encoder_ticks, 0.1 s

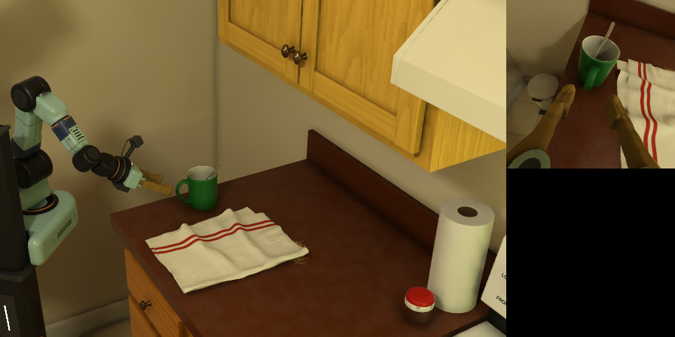R joints 106 3 135 85 47 53, 138 -322 1007, 59 -59 -56, -71 -71 0, 46. Torso joints 687. Camera -1363 -935 1962, 85 21 -49, 25 -97 2
3252,2087,3585,3010,2580,2648,46,687

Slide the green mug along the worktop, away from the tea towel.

3201,2112,3590,3091,2535,2607,42,687
